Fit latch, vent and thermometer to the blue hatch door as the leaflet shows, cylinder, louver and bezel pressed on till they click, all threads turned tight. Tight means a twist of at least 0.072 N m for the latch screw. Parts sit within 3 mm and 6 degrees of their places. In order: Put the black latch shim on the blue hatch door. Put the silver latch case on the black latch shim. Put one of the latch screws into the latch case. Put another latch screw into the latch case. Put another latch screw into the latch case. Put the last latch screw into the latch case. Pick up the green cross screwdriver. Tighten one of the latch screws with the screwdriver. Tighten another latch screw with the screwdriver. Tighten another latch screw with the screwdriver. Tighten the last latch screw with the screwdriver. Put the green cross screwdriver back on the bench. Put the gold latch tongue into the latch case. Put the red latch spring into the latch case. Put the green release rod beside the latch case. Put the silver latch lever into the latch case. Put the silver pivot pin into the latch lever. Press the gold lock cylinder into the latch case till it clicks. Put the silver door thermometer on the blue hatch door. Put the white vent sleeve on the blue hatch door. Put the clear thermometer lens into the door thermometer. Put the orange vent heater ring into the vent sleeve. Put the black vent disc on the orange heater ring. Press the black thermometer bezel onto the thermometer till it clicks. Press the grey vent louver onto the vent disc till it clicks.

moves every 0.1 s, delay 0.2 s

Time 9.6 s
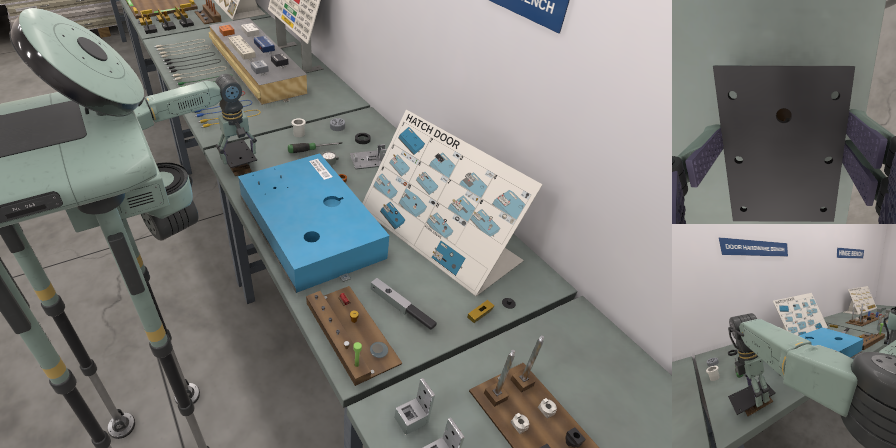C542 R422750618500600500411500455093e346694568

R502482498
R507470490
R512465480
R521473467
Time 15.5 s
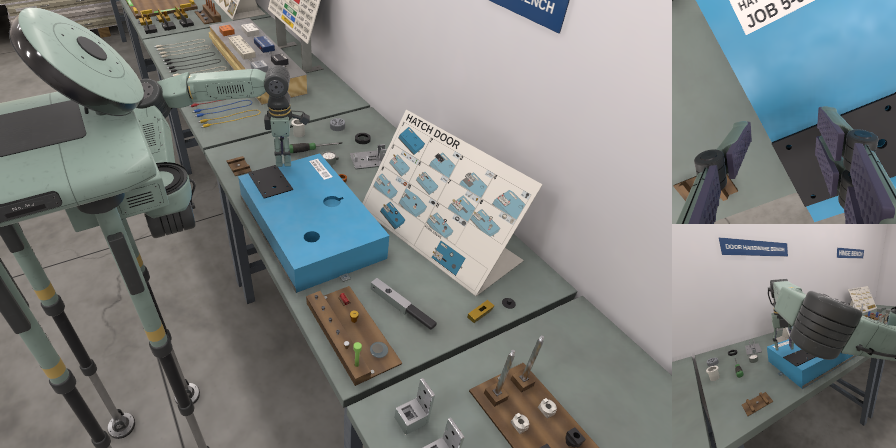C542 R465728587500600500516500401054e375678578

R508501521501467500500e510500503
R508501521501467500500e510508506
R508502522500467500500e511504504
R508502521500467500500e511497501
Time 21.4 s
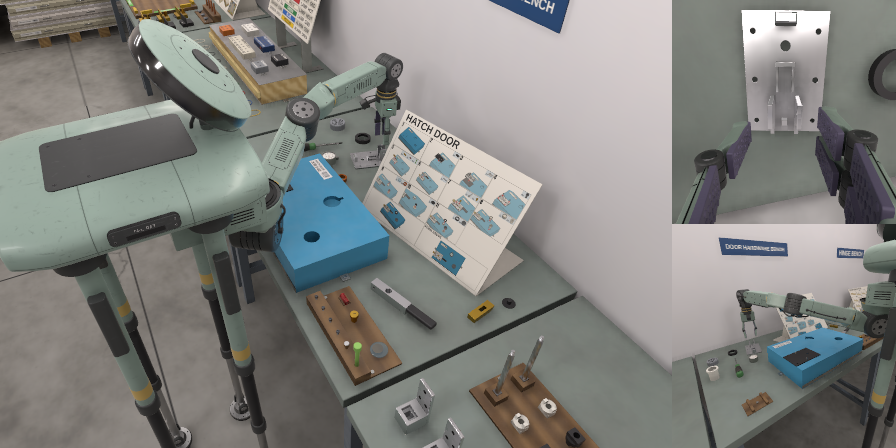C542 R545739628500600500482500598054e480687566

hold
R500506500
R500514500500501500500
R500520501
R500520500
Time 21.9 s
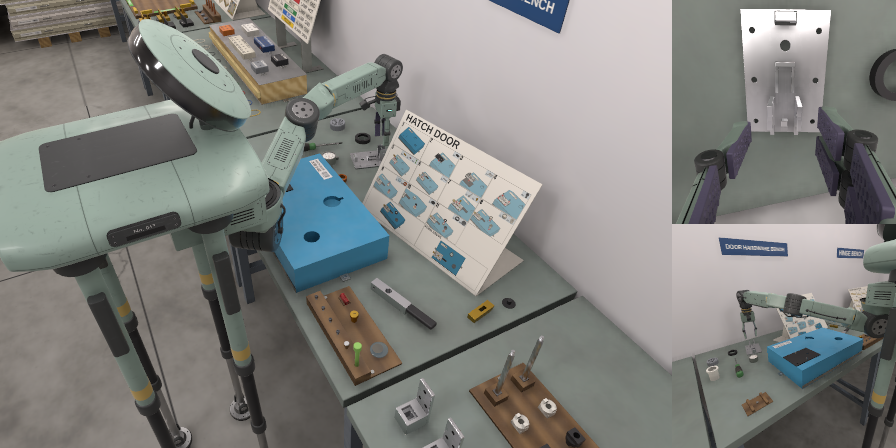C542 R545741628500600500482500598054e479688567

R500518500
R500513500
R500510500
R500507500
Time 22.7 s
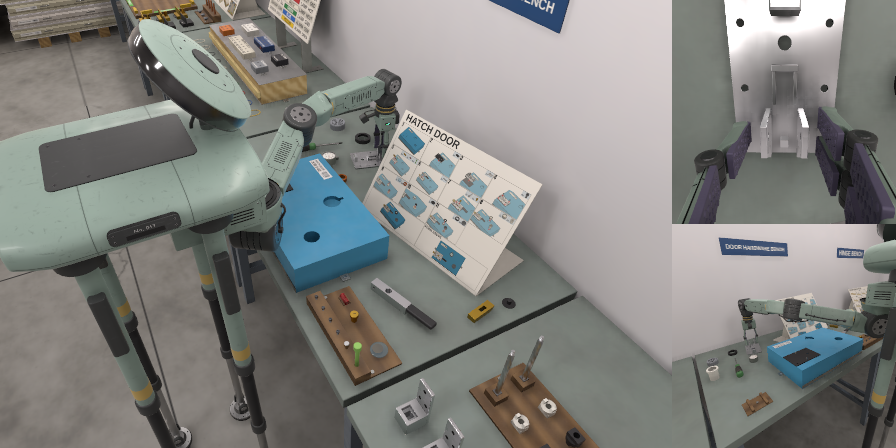C542 R545751628500600500483500599054e478692568

hold
R500500500500500500500
hold
hold
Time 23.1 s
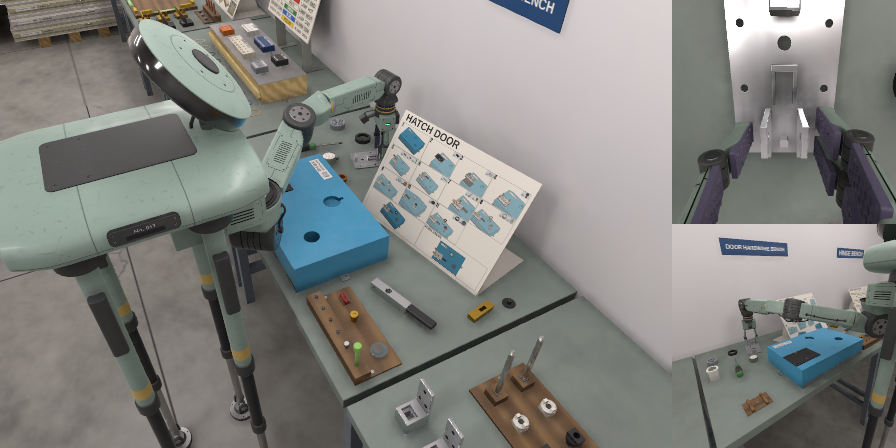C542 R545751628500600501483499599044e477692568

R500500500
hold
hold
R500499500
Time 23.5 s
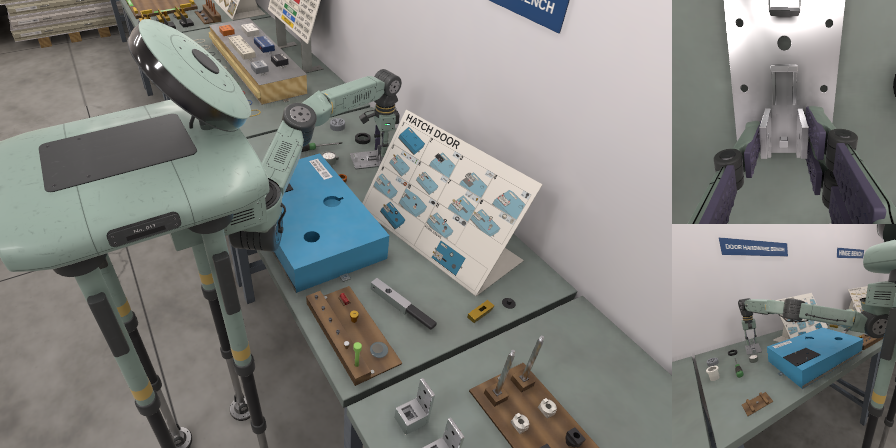C542 R545751628500600500483500599035e477692568

R500494500
R500487500
R500479500
R500477500
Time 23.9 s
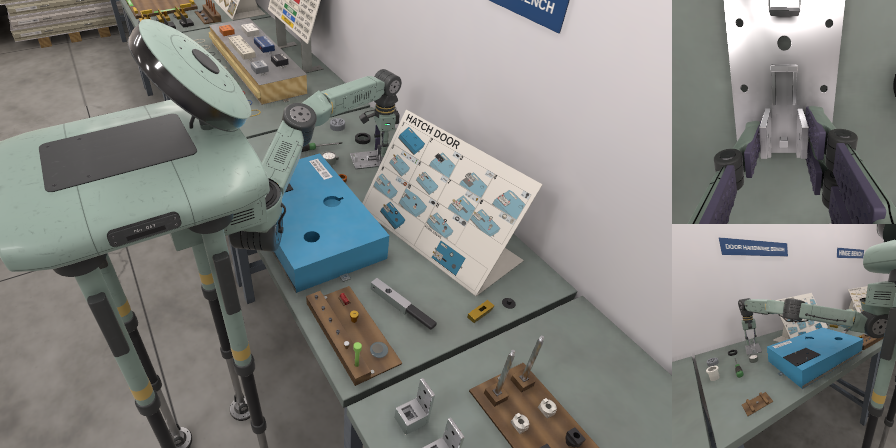C542 R545750628500600500483500599034e477691568

R500480500
R499486499
R499492499
R500497500
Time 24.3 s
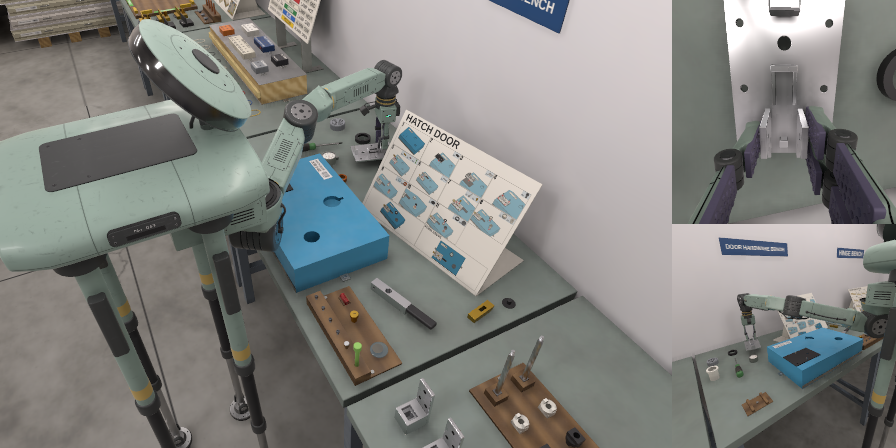C542 R545742628500600500483500599034e479688567

hold
hold
R497497497500506501500
R494495494500514501500
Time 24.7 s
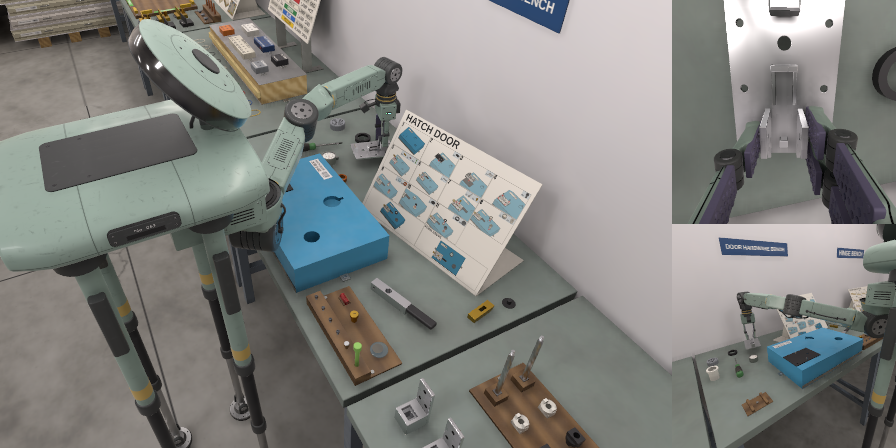C542 R545741628500600500483500599034e479688567

R491493491500522501500
R488492488499528500500
R487491486499532500500
R487491486499532501500
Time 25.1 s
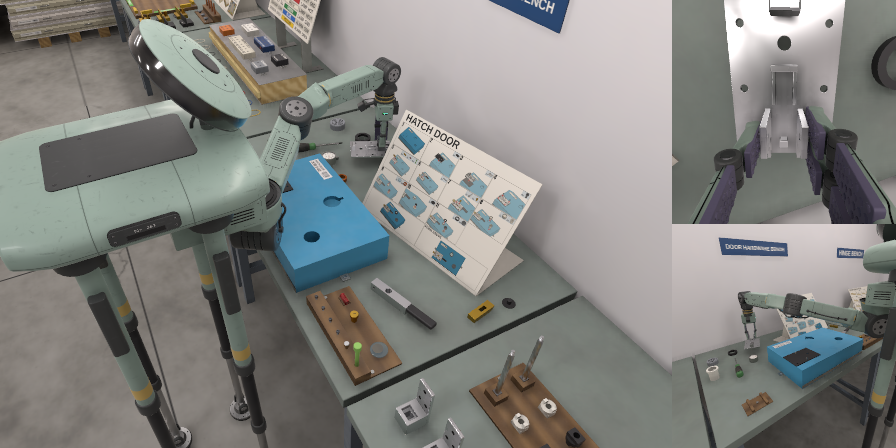C542 R542740625500600501509499600034e471685568

R488491486500533501500
R487492486500533501500
R487491486499533501500
R487491486499533501500
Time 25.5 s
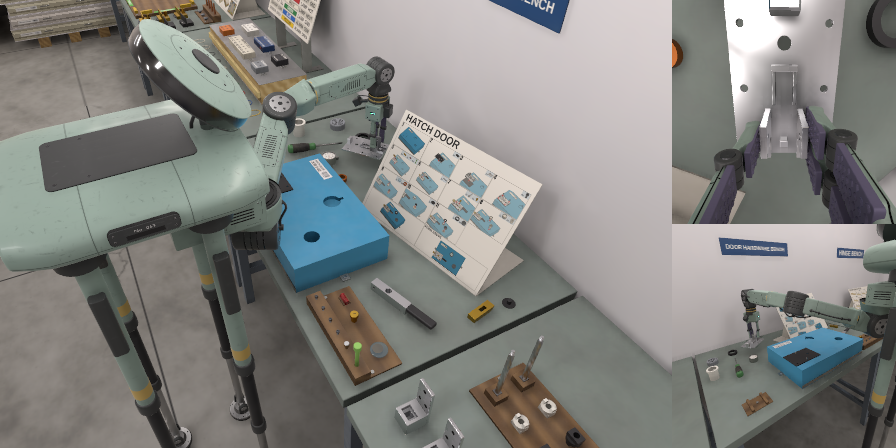C542 R537737619500600501556499583034e461682568

R487492486500533500500
R487492486500533500500
R487491486500533501500
R487491486500533501500
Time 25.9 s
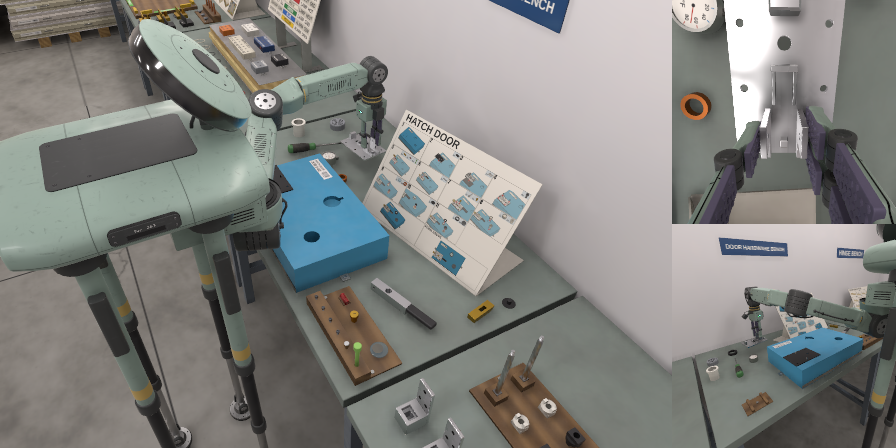C542 R531734613500600500589500545034e452681568

R487492487500533500500
R487492487500533500500
R487491486500533501500
R487491486500533501500
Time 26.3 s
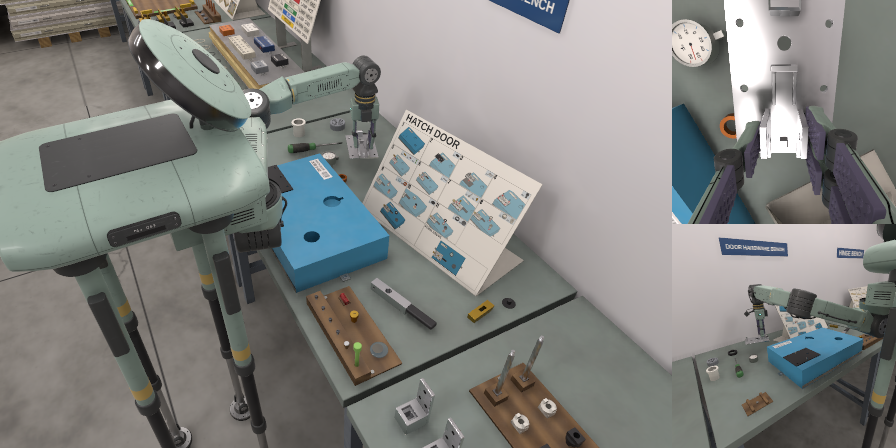C542 R525731607500600500600500496034e444680567

R487492486500533500500
R487492487500532500500
R487492487500533500500
R488491486500533500500
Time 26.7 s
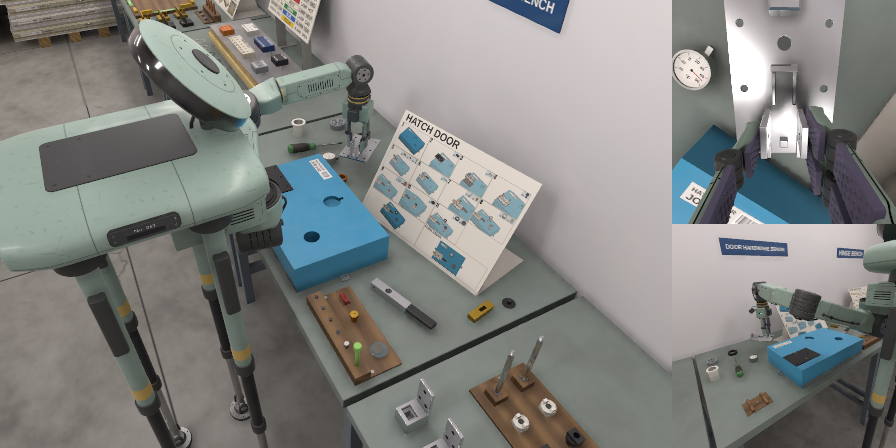C542 R520728601500600500585500448034e437681566

R488491486500533500500
R487492487500533500500
R487492487500533499500
R487491486500533499500
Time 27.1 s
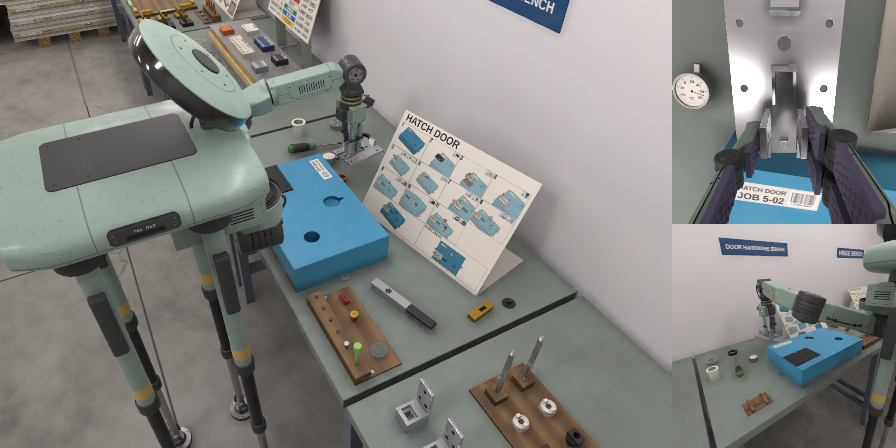C542 R514725595499600500549500413034e430682565

R487491486500533500500
R487492486500533500500e485500494
R488492486500533500500e483494491
R488492487500533500500e485498493
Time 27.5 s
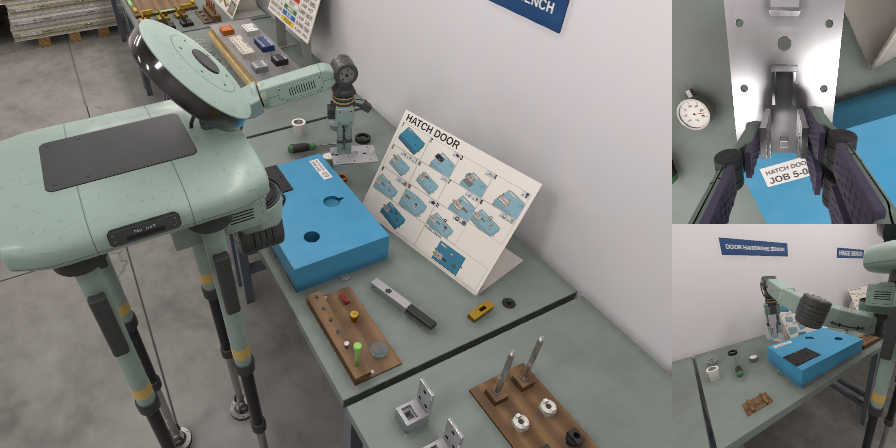C542 R508722589499600500499500400034e424683563

R488492486499533500500e486502495
R488492486499532499500e485495491
R487491487500532499500e486495491
R487491487500532500500e486500493
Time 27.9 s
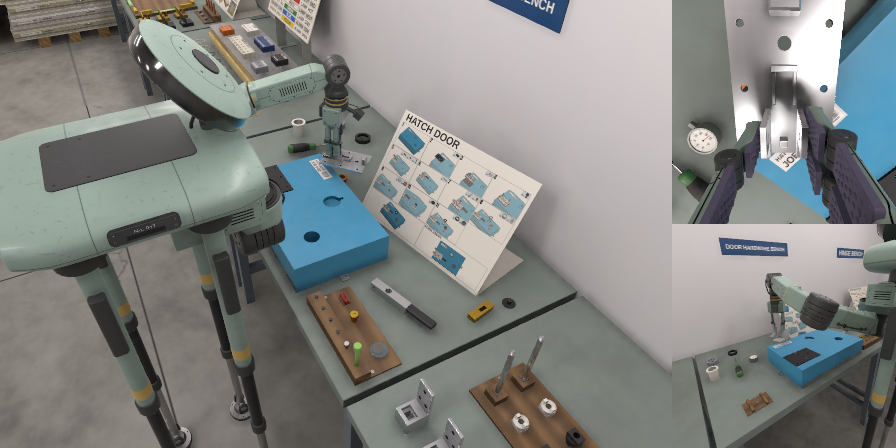C542 R503720583499600500451500413034e418682560

R489493488499528500500e488494491
R491494491499523500500e489493491
R494495493499516500500e494499496
R496496496499510500500e495501498
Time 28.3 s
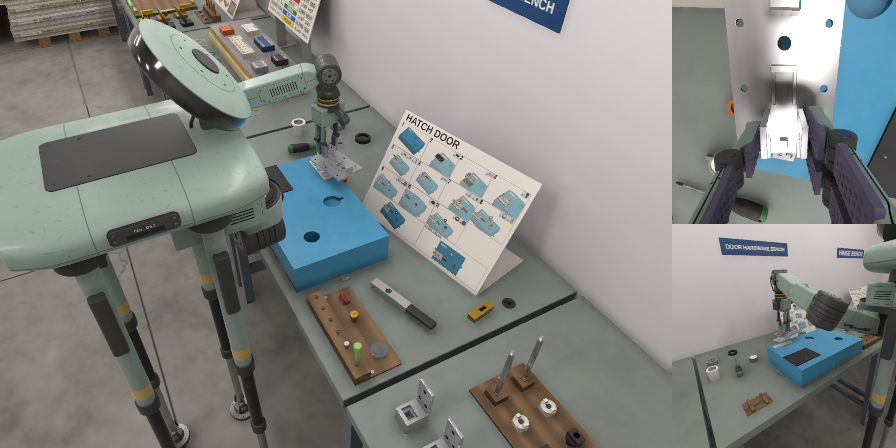C542 R497717578499600500417500444034e413680556

R498498498500505500500
hold
R500498500499500499500
R500498500
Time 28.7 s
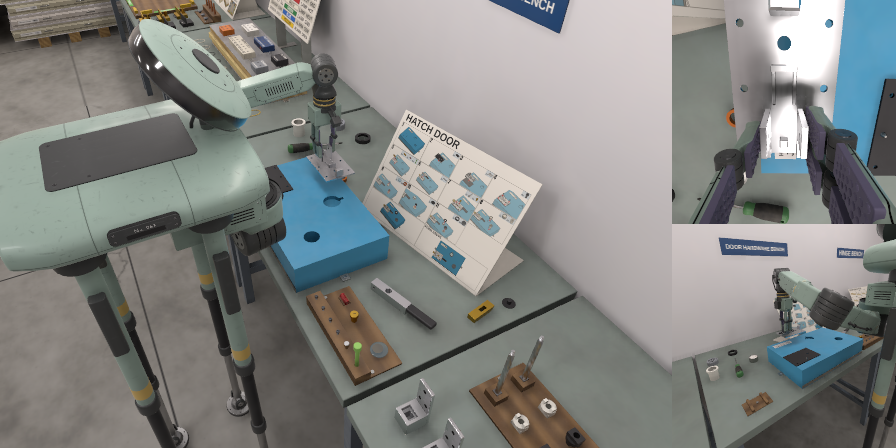C542 R496716576499600501410500456034e412680556

B499501500
B492503500
B480508499
B467514499
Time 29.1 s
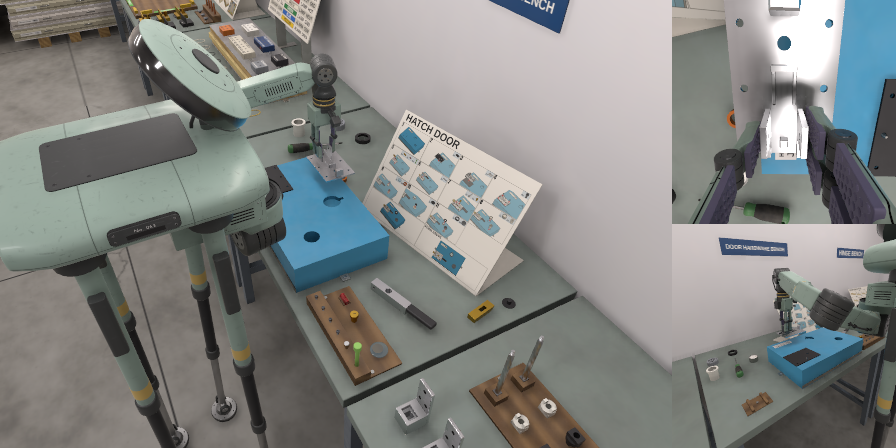C542 R496716576500600500410500456034e411680556

B457519499
B450522499
B447524499
B448523499
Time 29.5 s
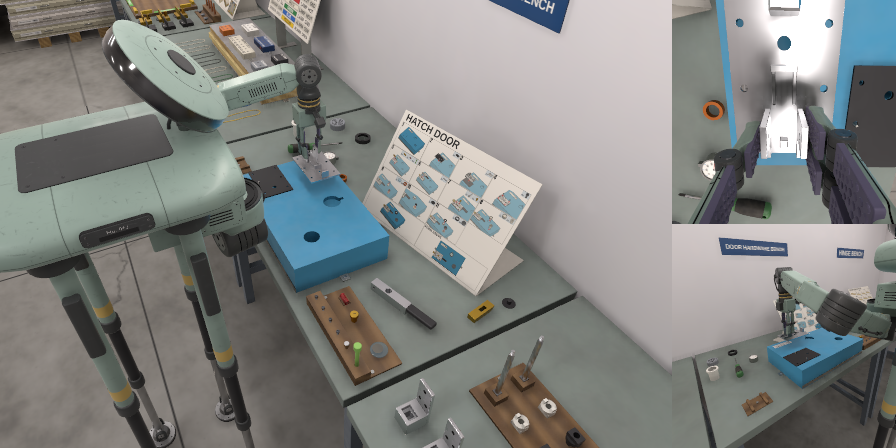C542 R479716575500600500410500456034e392680554

B454520499
B464515499
B476510499
B489505499
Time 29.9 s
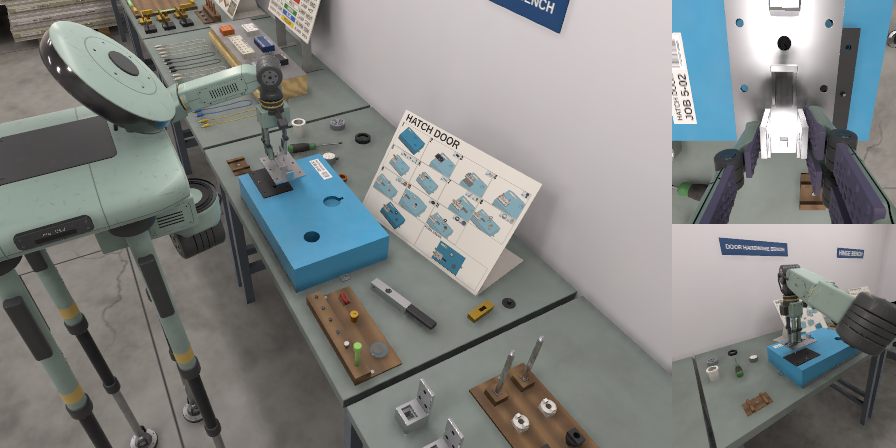C542 R455716574500600500410500456034e369681553

hold
hold
hold
hold
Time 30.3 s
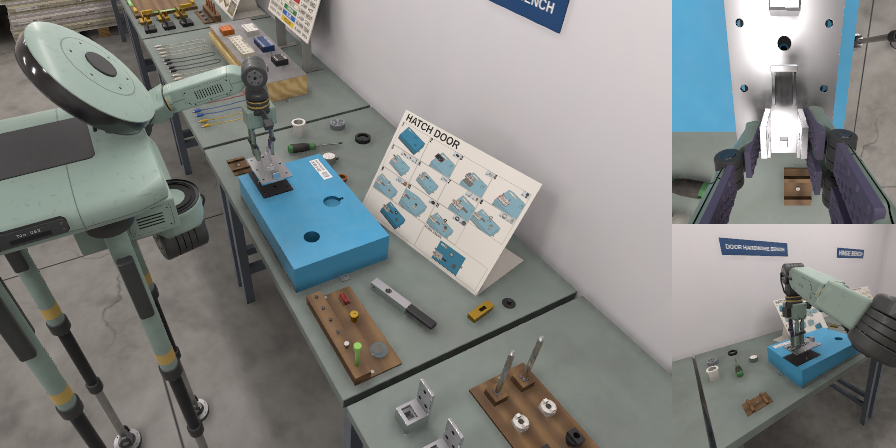C542 R451716573500600500410500456034e366681553

hold
hold
R498505500
R495512501
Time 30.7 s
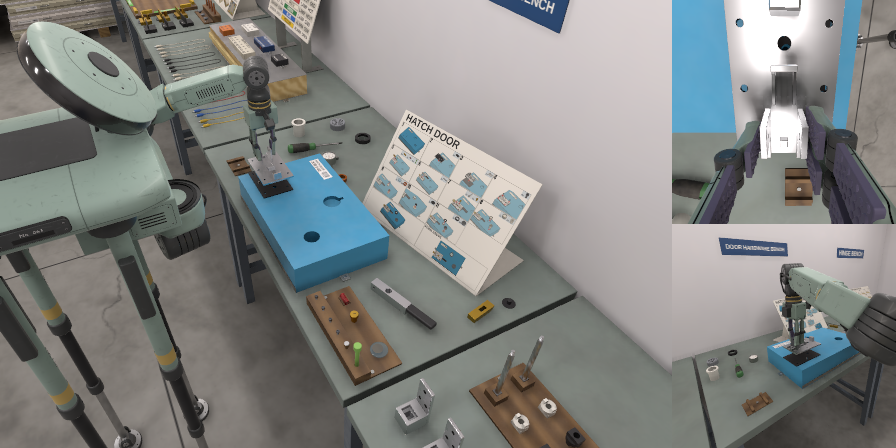C542 R451716573500600500410500456034e367680553

R496514501499499499500
R499511500
R500505500
hold
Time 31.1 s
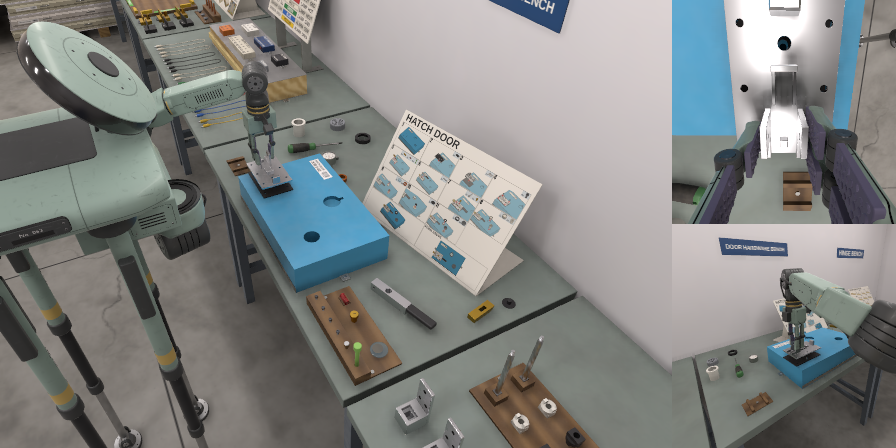C542 R450722574500600500410500456034e364684553

hold
hold
R500500500
R501503500500501501500
R501504500
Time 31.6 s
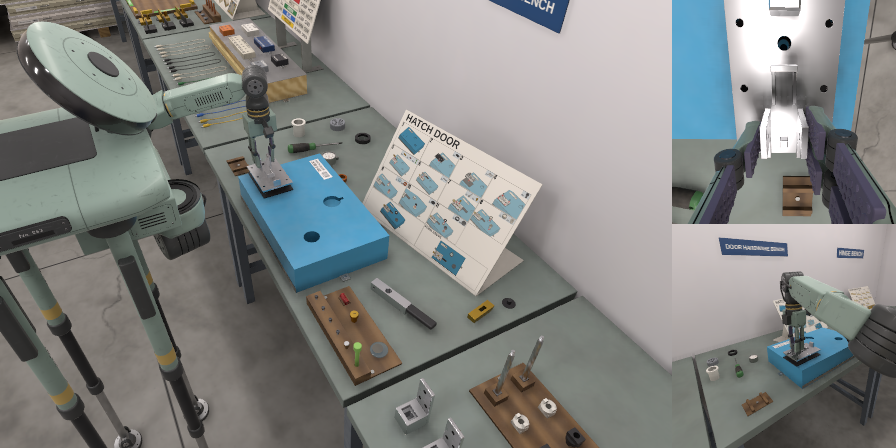C542 R450723574500600500410500456034e364684553

R500503500
R499503500
R499503500
R500503499
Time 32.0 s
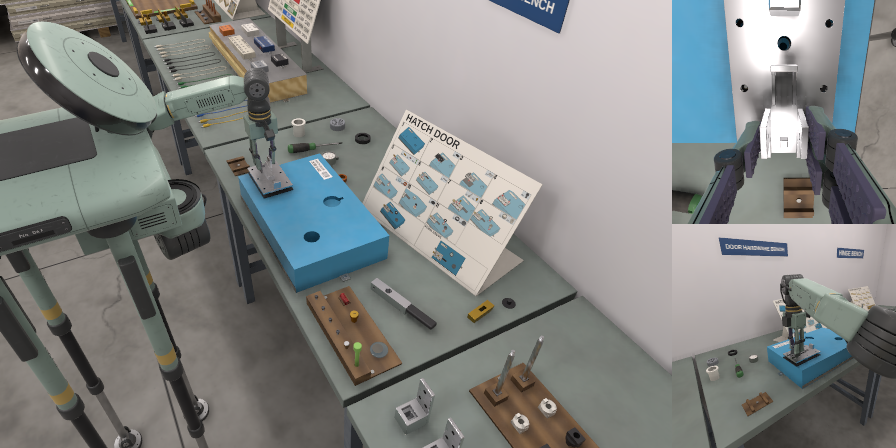C542 R450725574499600500410499456034e365685554

R500503499
R500504500
R500504500
hold
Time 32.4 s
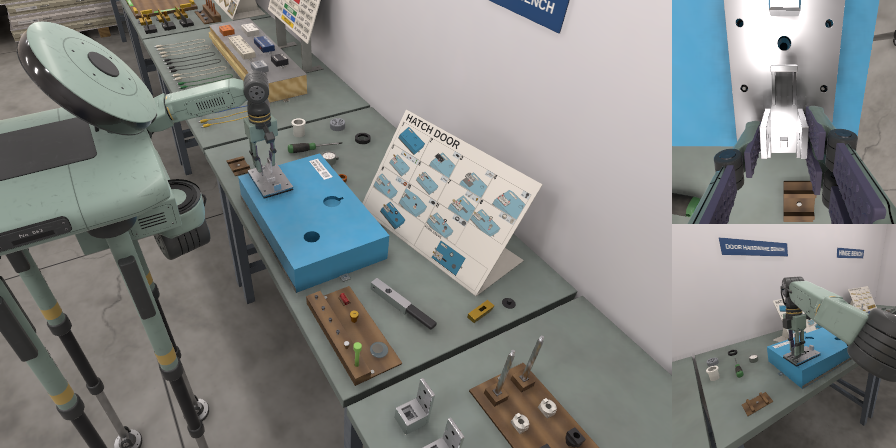C542 R450728574500600500410500456034e364686554

hold
R500498500
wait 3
R500500500500500500510
hold
hold
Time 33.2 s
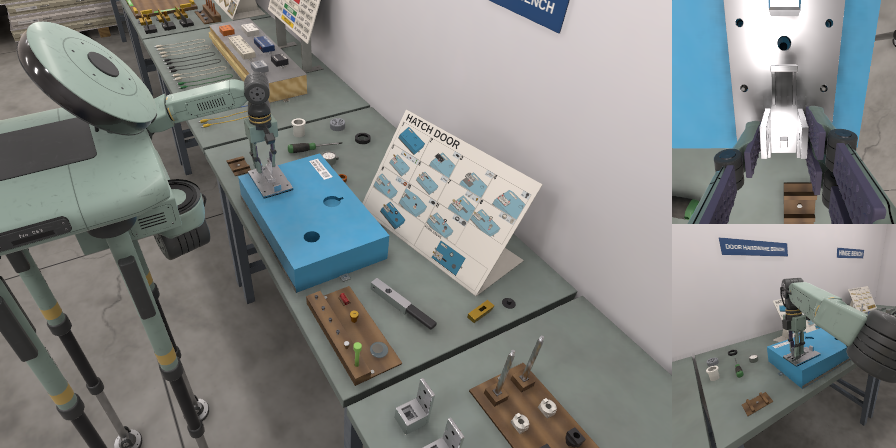C542 R450728574499600500410500456034e364686554

hold
R500497500
R500491499
R501484496500500500477
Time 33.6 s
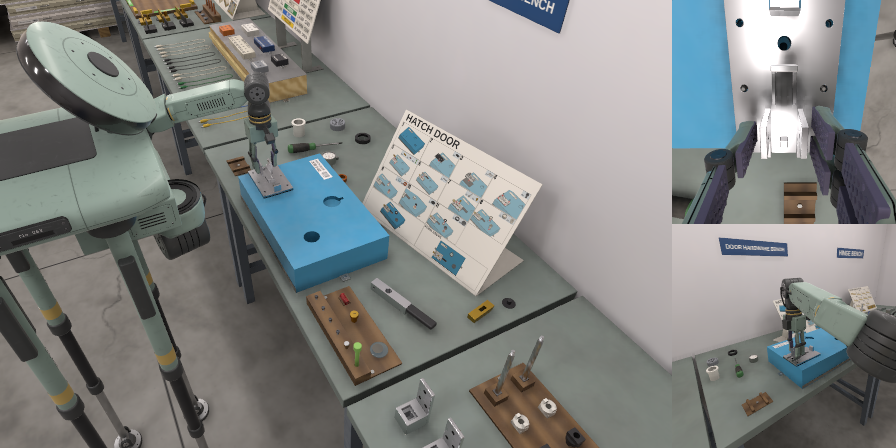C542 R450727574499600500410500456045e364686554

R504478489500502500500
R509481478500505500500
R515493463500508500500
R519503452500510500500
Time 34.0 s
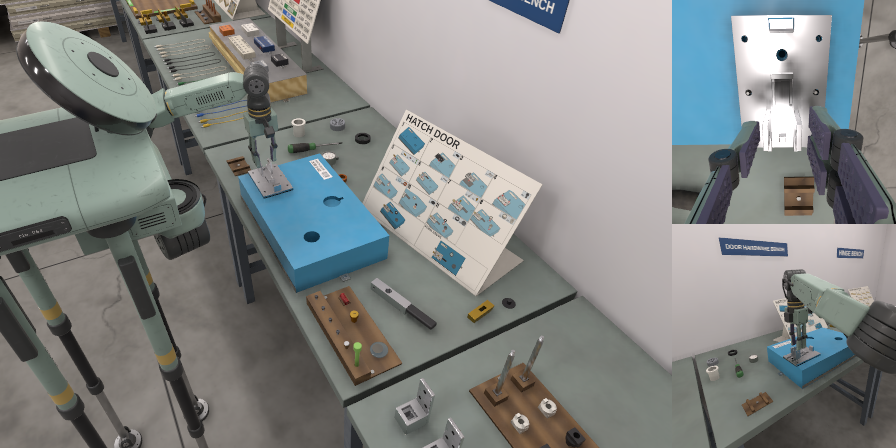C542 R452719569500600500409500460033e366682554

R520506448500510500500
R520507448499510500500e519492506
R520507449499511500500e522490507
R520507449499511500500
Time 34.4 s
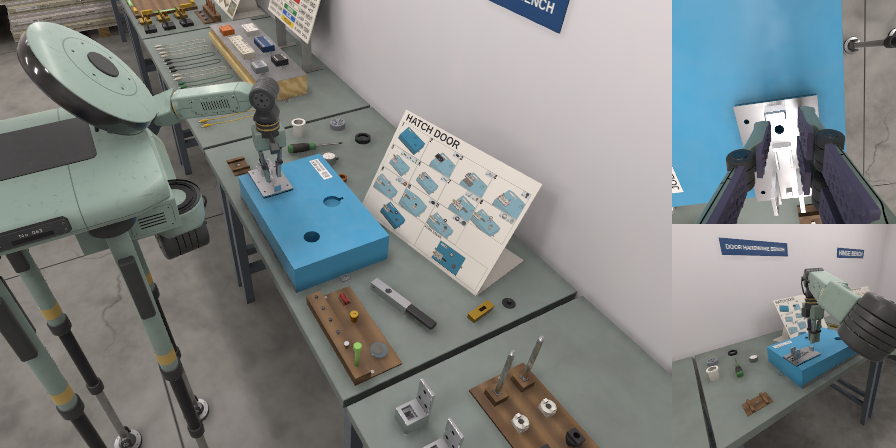C542 R460721547499600501403500474022e373679556

R521506448499511500500
R521506448499510499500
R520506448499510499500e545500512
R520507449499511500500e552504513
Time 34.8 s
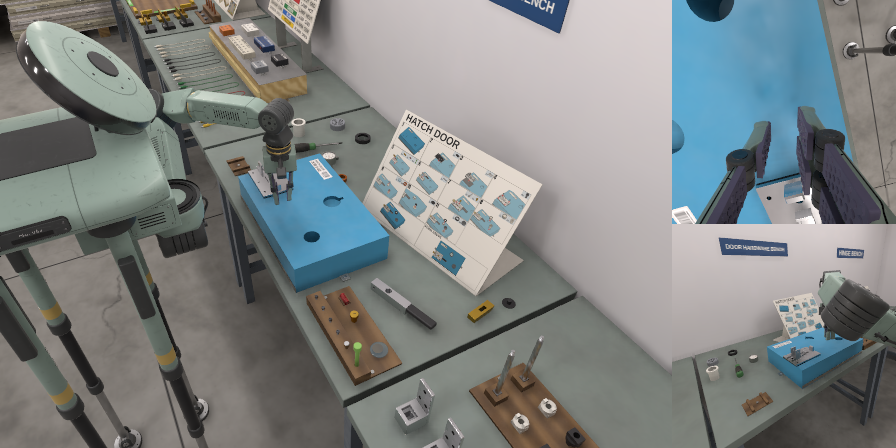C542 R469724524499600501401500490022e387674559

R521507449499511500500e561508511
R521506448499510500500e563504505
R521506448499510499500e563501498
R521507447499511499500e568505493
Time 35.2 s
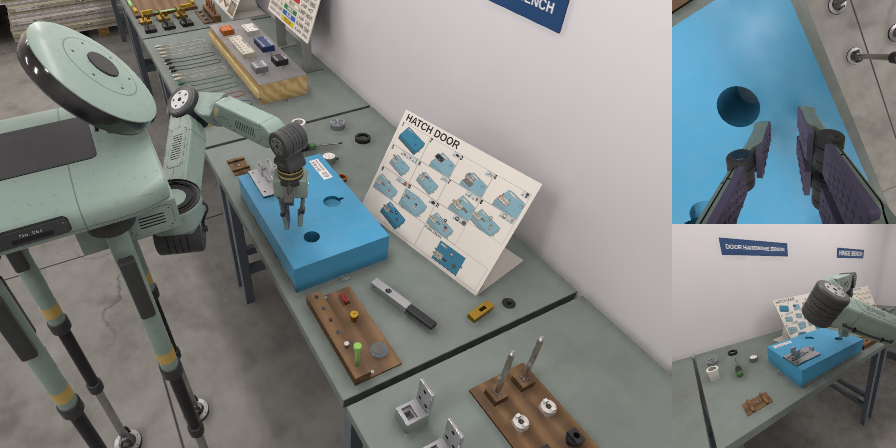C542 R478727501499600501400499506022e413675563

R520507448499511500500e569508488
R520508450499511500500e568511482
R520510450499511499500e562506475
R518515456499510499500e549502475
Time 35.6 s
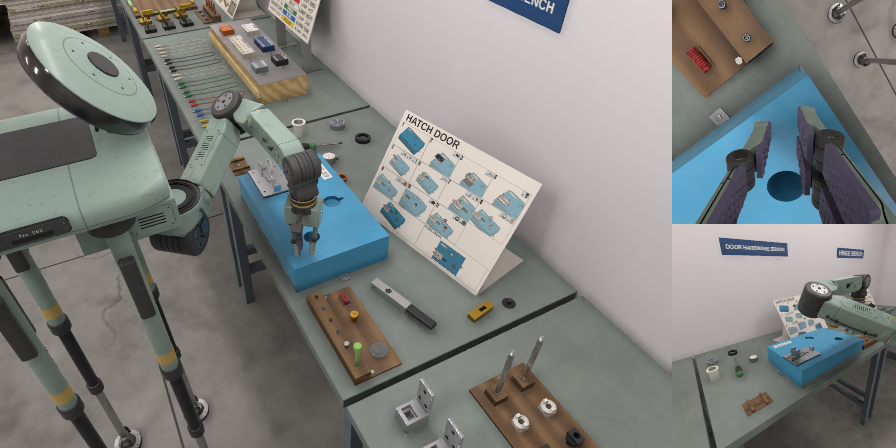C542 R486730478499600501403499522022e443678557

R512521470499506499500e532504482
R507523484
R503518494499501499500
R501512499
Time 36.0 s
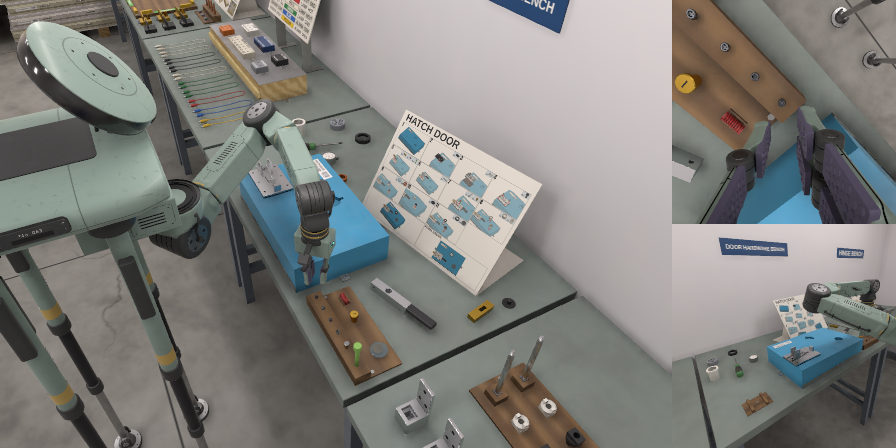C542 R491737465500600501405499532022e458678549

R500506500500500500500
hold
hold
R499506501
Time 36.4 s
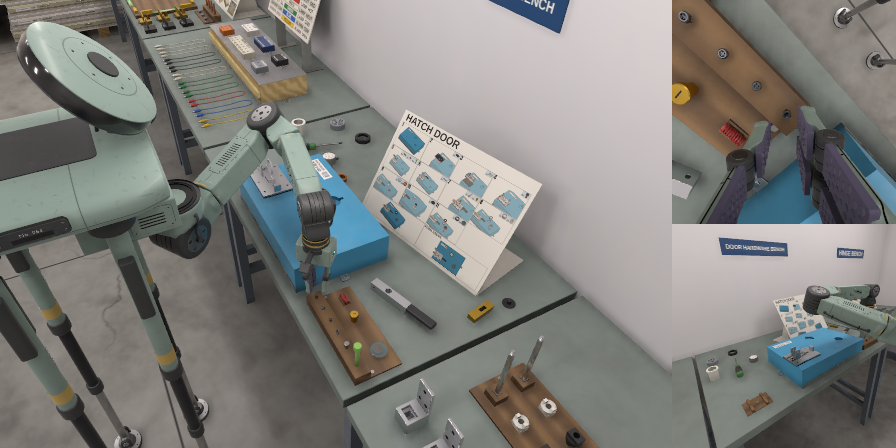C542 R492742464500600500405500532022e460680548

R498512502
R499515502
R499513501
R499510500
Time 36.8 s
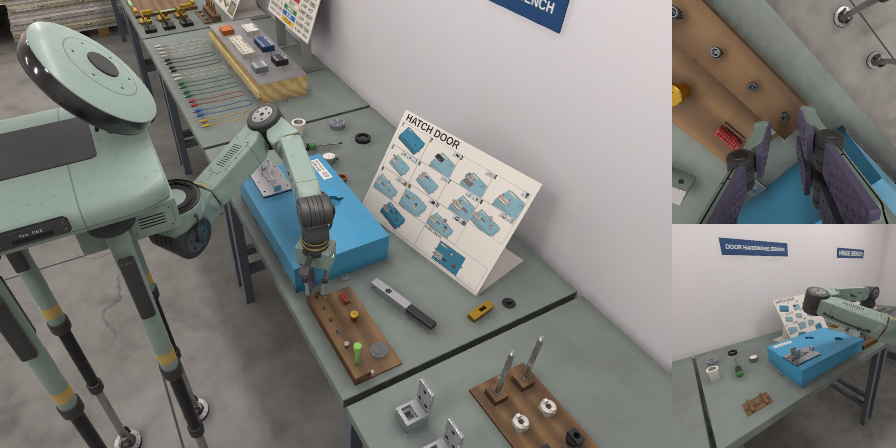C542 R491745465500600500405500532022e460682549

R500508500
hold
R500501500
R500500500500500500485
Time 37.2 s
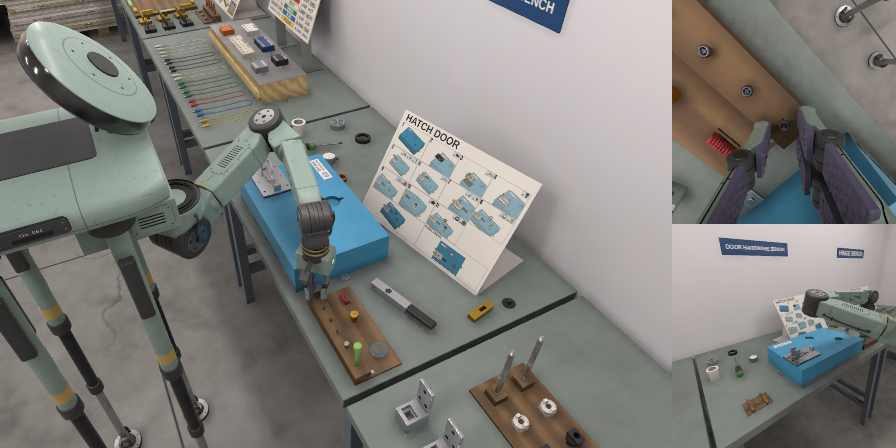C542 R491749465500600500405500532022e460684549

hold
hold
hold
hold
